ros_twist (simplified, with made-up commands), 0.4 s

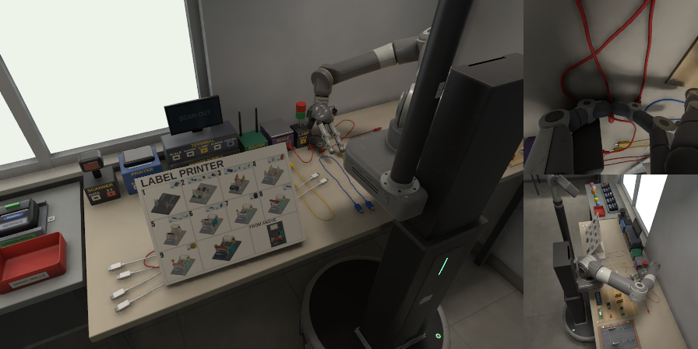R 506 30 7, -25 21 -95, -96 -21 20, 0, tips 0 -12 158, 30 122 159, 0 10 161, -30 123 158. Base. Camera -501 703 816, 72 -30 -63, -40 -91 -2

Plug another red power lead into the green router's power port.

twist: {linear: {x: 0.000, y: -0.062, z: 0.028}, angular: {x: -0.15, y: -0.02, z: -0.28}}
gripper: {position: 0.000}
thumb: {thumb_x: 0.000, thumb_y: 0.000, thumb_z: 0.000}
index: {index_x: 0.000, index_y: -0.022, index_z: 0.017}
middle: {middle_x: 0.000, middle_y: -0.002, middle_z: -0.003}
ring: {ring_x: 0.000, ring_y: -0.025, ring_z: 0.018}
cmd_vel: {linear: {x: 0.000, y: 0.000}, angular: {z: 0.000}}
